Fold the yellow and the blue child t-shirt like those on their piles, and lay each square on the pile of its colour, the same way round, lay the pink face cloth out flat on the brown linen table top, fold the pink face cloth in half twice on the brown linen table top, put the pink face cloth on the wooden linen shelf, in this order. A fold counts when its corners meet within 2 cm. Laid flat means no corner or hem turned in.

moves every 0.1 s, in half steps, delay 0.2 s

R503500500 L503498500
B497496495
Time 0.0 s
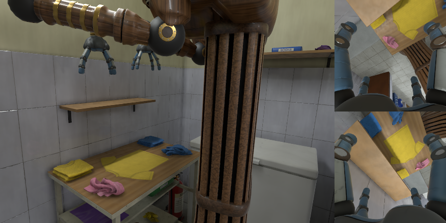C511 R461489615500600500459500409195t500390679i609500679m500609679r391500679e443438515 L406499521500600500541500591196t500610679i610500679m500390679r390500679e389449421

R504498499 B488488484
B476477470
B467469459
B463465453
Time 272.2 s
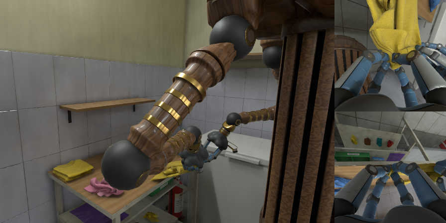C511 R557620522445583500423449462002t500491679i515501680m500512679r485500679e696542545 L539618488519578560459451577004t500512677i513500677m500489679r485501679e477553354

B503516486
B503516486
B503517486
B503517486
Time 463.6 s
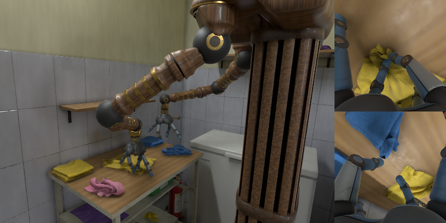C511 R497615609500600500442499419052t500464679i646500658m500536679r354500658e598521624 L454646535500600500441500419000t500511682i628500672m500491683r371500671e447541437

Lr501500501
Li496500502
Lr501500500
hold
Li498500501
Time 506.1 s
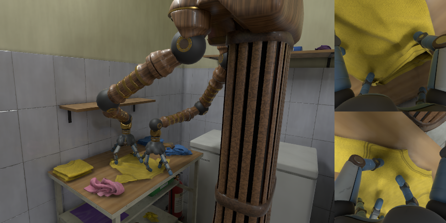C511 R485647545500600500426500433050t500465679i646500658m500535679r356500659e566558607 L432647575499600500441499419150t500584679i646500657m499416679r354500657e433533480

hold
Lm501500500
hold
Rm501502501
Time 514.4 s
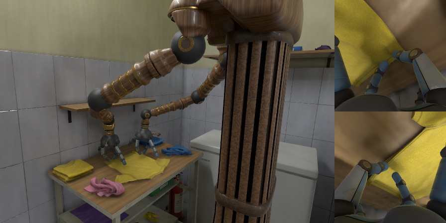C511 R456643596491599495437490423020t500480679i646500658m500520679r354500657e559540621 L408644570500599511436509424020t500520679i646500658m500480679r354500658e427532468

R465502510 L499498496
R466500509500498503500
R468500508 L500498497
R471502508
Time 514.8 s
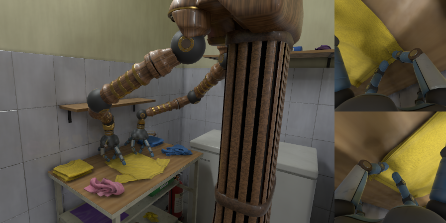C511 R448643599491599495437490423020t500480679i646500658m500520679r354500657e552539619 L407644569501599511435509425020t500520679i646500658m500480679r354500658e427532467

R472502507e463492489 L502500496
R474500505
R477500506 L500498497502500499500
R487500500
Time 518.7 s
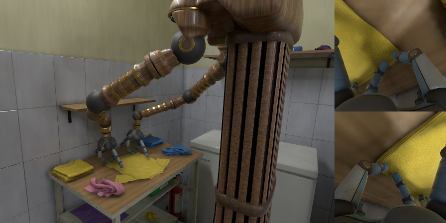C511 R441647607489599495438489422019t500481679i646500658m500520679r354500657e546539616 L404647565502599512435510425019t500519678i646500658m500480679r354500658e427533464

R508498507 L495500491t500505502
R507498505 L497500492t500505503
L498500494
Lt500505503
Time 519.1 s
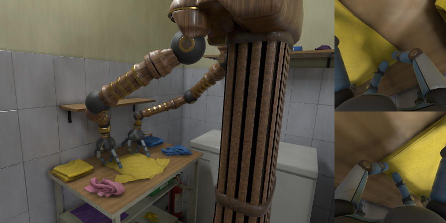C511 R442647608489599495438489422019t500481679i646500658m500520679r354500657e547539617 L403647564502599512435510425019t500519678i646500658m500480679r354500658e427533463

Lt500506503
Rt500498501
L502500499t500509502m500497500
L503496498t500516502m500492500
L502492496t500523501m500487500
L502488496t500521501
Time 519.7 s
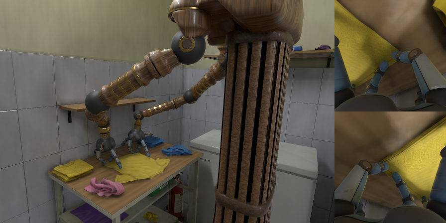C511 R442647608490599495438489422019t500481679i646500658m500520679r354500657e547539617 L403647564502599512435510425023t500521679i646500658m500479679r354500658e426533463

R504498499 L503484495t500515500
L504484492t500499499
L507484489497502500500t500491499
L512484480t500490499m500499500
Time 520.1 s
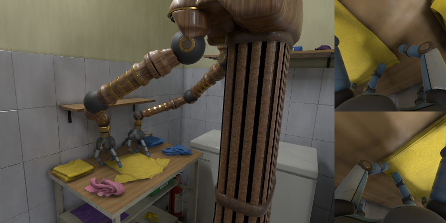C511 R442647609490599495438489422020t500480679i646500658m500520679r354500657e548539617 L403645563501599512435510425058t500545680i646500658m500467679r354500658e425532461

L519484469496502501500
L525484455496502501500
L529484446496502501500
L534484437494502499500
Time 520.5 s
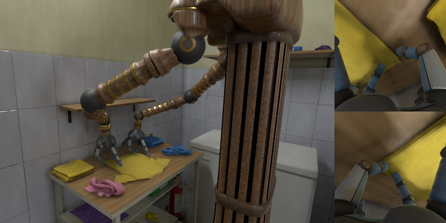C511 R442647609490599495438489422020t500480679i646500658m500520679r354500657e548539617 L406642558501600509434508425049t500534679i646500658m500466679r354500658e423531454

L539486433494502499500
L541490432494502499500
L542492434494504499500
L540496438494502499500
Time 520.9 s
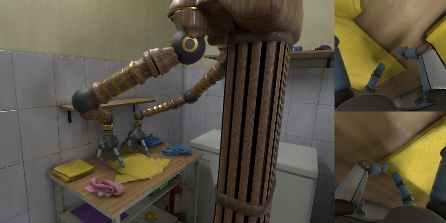C511 R442647609490599495438489422020t500480679i646500658m500520679r354500657e547539617 L413638544500600507433505426049t500534679i646500658m500466679r354500658e421529440

L538500442494502499500
L537502447
L536502451496502498500
L536504451
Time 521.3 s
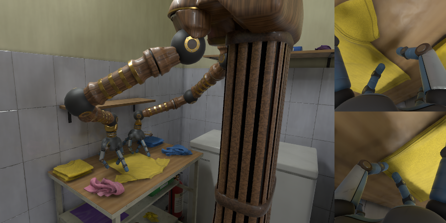C511 R442647609490599495438489422020t500480679i646500658m500520679r354500657e547539617 L422638531500600504432503427049t500534679i646500658m500466679r354500658e421529429

L534506453497500500500
L534510456496500501500
Rt500500499 L532510460
Rt500500499 L530508464
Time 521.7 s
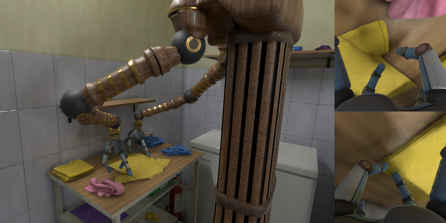C511 R442647608490599495438489422020t500480679i646500658m500520679r354500657e547539617 L429639520500600502431502427049t500534679i646500658m500466679r354500658e422530421

L528508465497502500500
L526510469e503500490
Rt500500501 L523510474
L513504487
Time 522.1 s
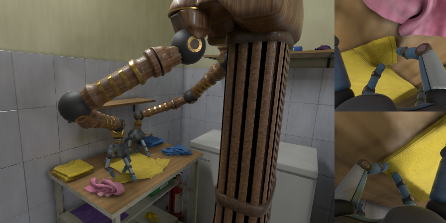C511 R442647608490599495438489422020t500480678i646500658m500520679r354500657e547539617 L436642512500600500431500428049t500534679i646500658m500466679r354500658e423531416

hold
L502498499
hold
hold
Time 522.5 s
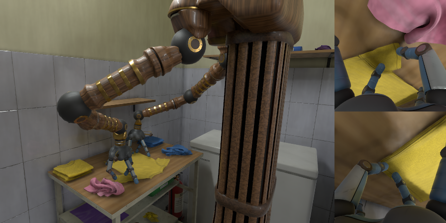C511 R442647608490599495438489422020t500480679i646500658m500520679r354500657e547539617 L438643510500600500431500428049t500534679i646500658m500466679r354500658e424531415

L503502500
L504504499500498500500
L506506498500496500500
L506508498500496500500
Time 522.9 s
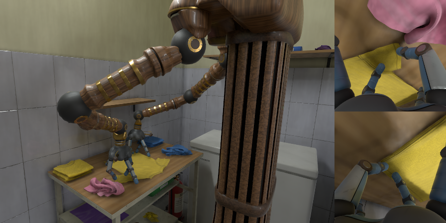C511 R442647608490599495438490422020t500480679i646500658m500520679r354500657e547539617 L438643510500600500431500428049t500534679i646500658m500466679r354500658e424531415

L506510498500496500500
L504508499500494500500
L504508499
L504508499500496500500
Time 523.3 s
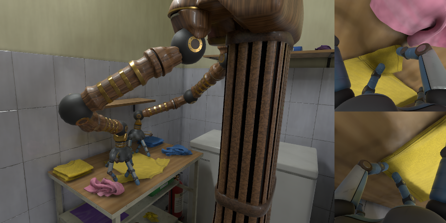C511 R442647608490599495438489422020t500480679i646500658m500520679r354500657e547539617 L439646509501600500434500425049t500534679i646500658m500466679r354500658e425533415

Rt500501499 L503508498
L503506498501496502500
hold
Rt500499500 L504498499500500500500
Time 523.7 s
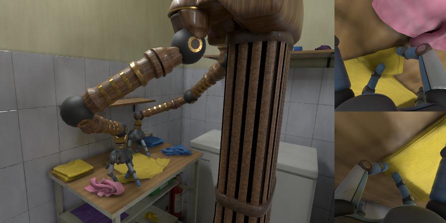C511 R442647608490599495438489422019t500481678i646500658m500520679r354500657e547539617 L439647509500600500436500423048t500534679i646500658m500466679r354500658e426535414

Rt500499501
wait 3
L501500502
hold
L503500500
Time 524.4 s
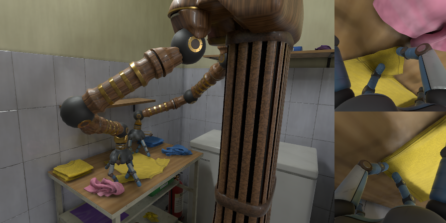C511 R442647608490599495438489422020t500480679i646500658m500520679r354500657e547539617 L439647509500600500436500423048t500534679i646500658m500466679r354500658e426535415

Lt500499501
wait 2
L504500502t500495500m500504501
L507500505t500494500
L507500505t500494499m500505500
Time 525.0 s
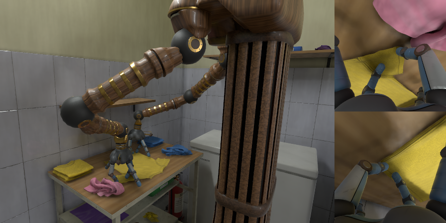C511 R442647608490599495438489422020t500480679i646500658m500520679r354500657e547539617 L439647509500600500436500423047t500533679i646500658m500467678r354500658e426535415

L507500505t500494500m500506500
L507500505t500495500m500505500
L507500505t500495500m500505500
L507500505t500495500m500505500
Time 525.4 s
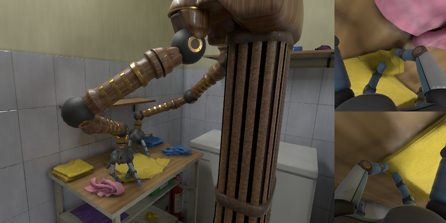C511 R442647608490599495438489422020t500480679i646500658m500520679r354500657e547539617 L440647511500600500436500423033t500525679i646500658m500473679r354500658e426536416

Rt500499500 L507500505t500495500m500505500
L507500505t500495500m500505500
L507500505t500495500m500505500
L507500505t500495500m500505500
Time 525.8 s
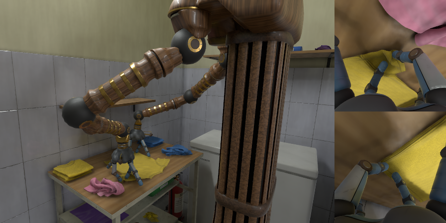C511 R442647608490599495438489422020t500480679i646500658m500520679r354500657e547539617 L441647512500600500436500423020t500519679i646500658m500479679r354500658e427536417

L507500505t500495500m500505500
L507500505t500495500m500505500
L507500505t500496500m500505500
Lt500495500m500505500
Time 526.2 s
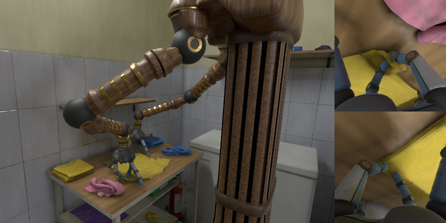C511 R442647608490599495438489422020t500480679i646500658m500520679r354500657e547539617 L442648513500600500436500423007t500512679i646500658m500486679r354500658e427537418

Lt500495500m500505500
Lt500499500m500506500
Lt500497498m500504498
Lt500492496i498500502m500509495r502500502
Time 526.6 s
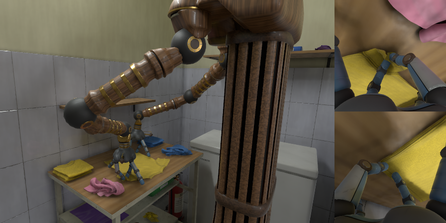C511 R442647608490599495438489422020t500480679i646500658m500520679r354500657e547539617 L443647514500600500436500423002t500510680i646500658m500488680r354500658e427537419

Rt500501500 Lt500488494i492500506m500513492r507500506
hold
Li492500506r508500506
Li492500506r508500506
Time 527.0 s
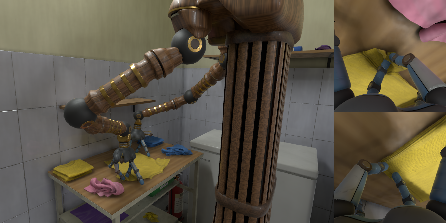C511 R442647608490599495438489422020t500480679i646500658m500520679r354500657e547539617 L443647514500600500436500423001t500509680i641500661m500489680r358500661e427537419

Li492500505r508500506
Rt500499500 Li492500505r508500505
Li492500505r508500505
Li492500505r508500505
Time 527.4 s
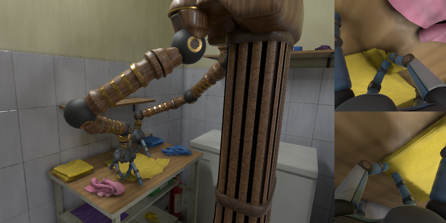C511 R442647608490599495438489422019t500481679i646500658m500520679r354500657e547539617 L443647514500600500436500423001t500509680i631500668m500489680r367500668e427537419

L502498499i492500504r508500505
L502494499i492500504r507500504
L502490499i493500504r504500502
L502488499i495500503
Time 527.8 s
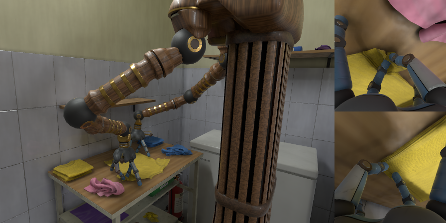C511 R442647608490599495438489422020t500480679i646500658m500520679r354500657e547539617 L443647514500600500436500423001t500509680i622500674m500489680r377500674e426537419

L502488499r502500501
L502488499i498500501r502500501
hold
hold
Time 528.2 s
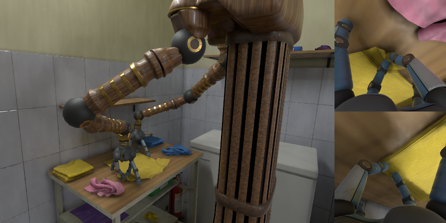C511 R442647608490599495438489422020t500480679i646500658m500520679r354500657e547539617 L443645514500600500436500423001t500509680i617500677m500489680r380500676e426536418

L503498500r501500500
hold
Lr501500500
L504492502r503500501
L505484503498502501500
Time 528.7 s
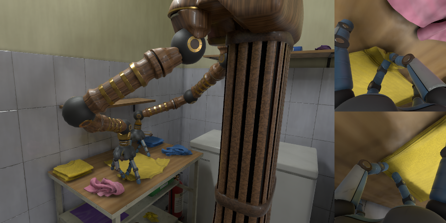C511 R442647608490599495438489422020t500480679i646500658m500520679r354500657e547539617 L443644514500600500436500423001t500509680i616500677m500489680r382500676e426535418

L507480505
L508480507500502500500
L511478507m500514492
L512476508500504500500
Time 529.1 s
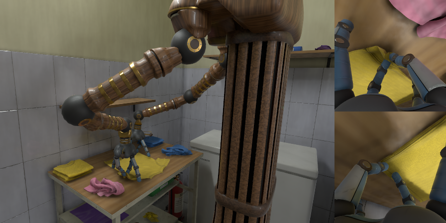C511 R442647608490599495438489422020t500480679i646500658m500520679r354500657e547539617 L444640515500600499435500424001t500509680i616500677m500489680r385500677e425534419

L514478512
L516480513500504500500
L518480516500504500500
L519480518500504500500
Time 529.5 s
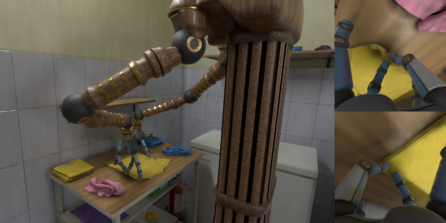C511 R442647608490599495438489422020t500480679i646500658m500520679r354500657e547539617 L447636517500600500433500426001t500509680i616500677m500489680r385500677e424533421

L523482520500506500500
L523484520500506500500
L525486521500504500500
L526490523500504500500
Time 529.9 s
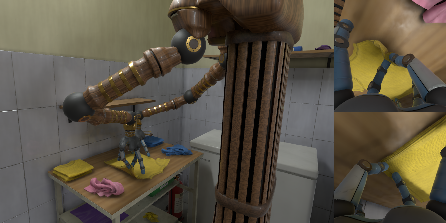C511 R442647609490599495438489422020t500480679i646500658m500520679r354500657e547539617 L451632522500600499430500428001t500509680i616500677m500489680r385500677e423533426

L525494521501506502500
L523498520501506502500
L522498518500504500500
L521500517500504500500e500500528
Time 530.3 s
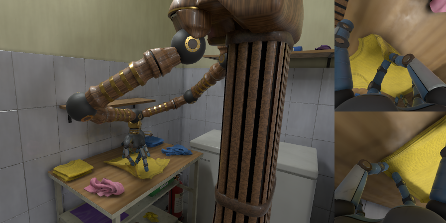C511 R442647609490599495438489422020t500480679i646500658m500520679r354500657e547539617 L456631527499600500427499431001t500509680i616500677m500489680r385500677e423534432

L520502515500504500500
L520502515
L517502512500502500500
L513502510500504500500
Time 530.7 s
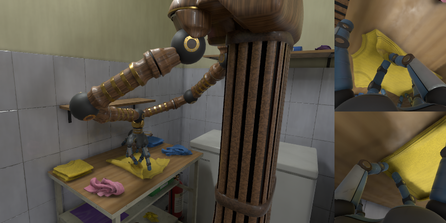C511 R442647609490599495438489422020t500480679i646500658m500520679r354500657e547539617 L460631531500600499426499433001t500509680i616500677m500489680r385500677e423534437

L508502507
L504500502
hold
hold
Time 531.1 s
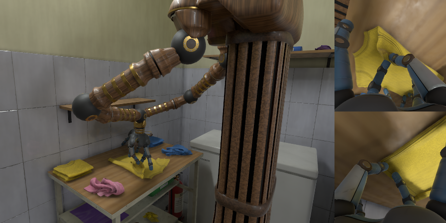C511 R442647609490599495438489422020t500480679i646500658m500520679r354500657e547539617 L462632532500600499425499434001t500509680i616500677m500489680r385500677e424535440

hold
hold
hold
hold
hold
L502498499
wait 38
L505500503
L509504508
L512506508
L513506510502502499500
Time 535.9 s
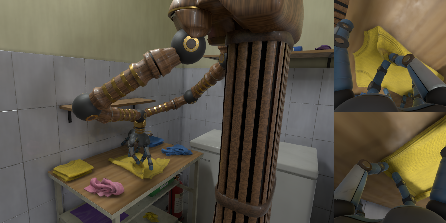C511 R442647609490599495438489422020t500480679i646500658m500520679r354500657e547539617 L462632533500600499425499434001t500509680i616500677m500489680r385500677e424535441

L514508512
L514512512501502502500
L514514512501502502500
L513514510
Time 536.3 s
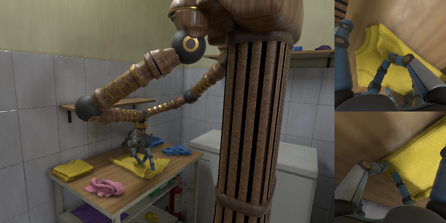C511 R442647609490599495438489422020t500480679i646500658m500520679r354500657e547539617 L465634536500600500424500435001t500509680i616500677m500489680r385500677e425537444

L511514511502504499500
L510514510
L509514508501502502500
L509516508501502502500
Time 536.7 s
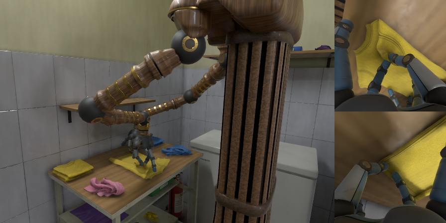C511 R442647609490599495438489422020t500480679i646500658m500520679r354500657e547539617 L467638539500600500422500437001t500509680i616500677m500489680r385500677e427539447

L508518507500504500500
L505516503
L505512503
L504510502500502500500
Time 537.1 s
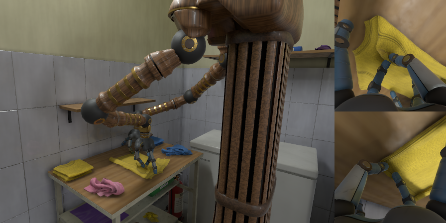C511 R442647609490599495438489422020t500480679i646500658m500520679r354500657e547539617 L469641540500600500421500439001t500509680i616500677m500489680r385500677e429541449

L503506500
hold
hold
hold
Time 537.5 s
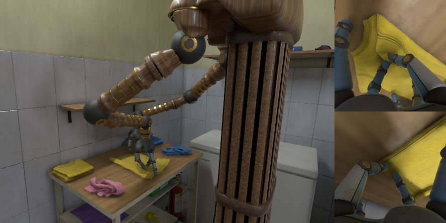C511 R442647609490599495438489422020t500480679i646500658m500520679r354500657e547539617 L469644541500600500420500439001t500509680i616500677m500489680r385500677e429541450

Rt500500501 L500500497
L499502496
L498502494
L497502492
L496502495
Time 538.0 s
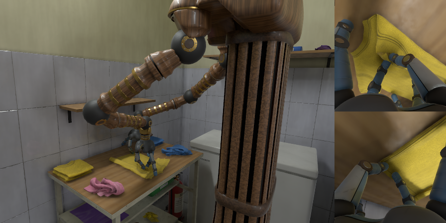C511 R442647609490599495438489422019t500481679i646500658m500520679r354500657e547539617 L469644541500600500421500439001t500509680i616500677m500489680r385500677e429542450

L496502495
L499500496
hold
hold
